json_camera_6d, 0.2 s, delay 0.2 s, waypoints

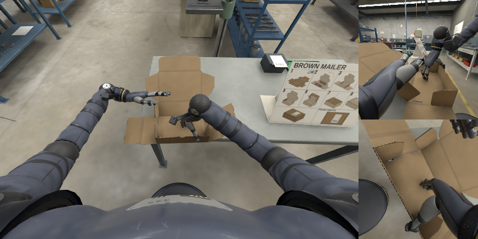R 52 62 664, 21 79 58, -44 -45 77, 96, tips 15 -18 120, 21 112 121, 4 113 122, -12 113 119, -28 110 99. L -120 -37 651, 60 75 27, -80 59 14, 48, tips 69 -88 87, 34 -146 93, 5 -156 99, -23 -148 94, -49 -124 82. Base. Head 0 59. Camera 1440, 0 -52 -85
{"right": {"position": [0.052, 0.062, 0.664], "rotation": [-0.870, 0.423, -0.254, -0.445, -0.450, 0.774], "gripper": 0.096, "thumb": [0.015, -0.018, 0.120], "index": [0.021, 0.112, 0.121], "middle": [0.004, 0.113, 0.122], "ring": [-0.012, 0.113, 0.119], "little": [-0.028, 0.110, 0.099]}, "left": {"position": [-0.120, -0.037, 0.651], "rotation": [0.050, 0.304, -0.951, -0.798, 0.585, 0.145], "gripper": 0.048, "thumb": [0.069, -0.088, 0.087], "index": [0.034, -0.146, 0.093], "middle": [0.005, -0.156, 0.099], "ring": [-0.023, -0.148, 0.094], "little": [-0.049, -0.124, 0.082]}, "base": [0.000, 0.000, 0.000], "head": [0.001, 1.023]}

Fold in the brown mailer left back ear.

{"right": {"position": [0.053, 0.068, 0.669], "rotation": [-0.867, 0.423, -0.263, -0.445, -0.420, 0.791], "gripper": 0.096, "thumb": [0.015, -0.016, 0.120], "index": [0.021, 0.112, 0.121], "middle": [0.005, 0.127, 0.119], "ring": [-0.012, 0.113, 0.119], "little": [-0.029, 0.110, 0.098]}, "left": {"position": [-0.120, -0.009, 0.687], "rotation": [0.052, 0.373, -0.927, -0.802, 0.568, 0.184], "gripper": 0.048, "thumb": [0.069, -0.088, 0.086], "index": [0.034, -0.145, 0.094], "middle": [0.005, -0.157, 0.098], "ring": [-0.023, -0.148, 0.094], "little": [-0.048, -0.124, 0.082]}, "base": [0.000, 0.000, 0.000], "head": [0.000, 1.023]}
